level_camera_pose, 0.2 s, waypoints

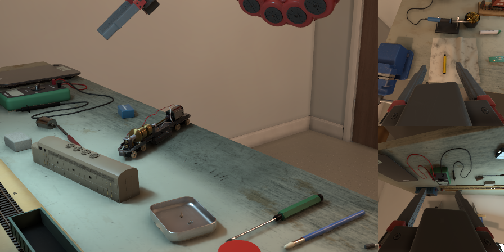R -195 141 1101, -73 64 -24, 31 0 -95, 70. L 408 168 221, -41 79 -46, -74 0 67, 70. Camera 1140, -1 32 95, 100 3 0
R451535525427564476531500405070 L602542305459579454426500567070

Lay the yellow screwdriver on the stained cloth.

done
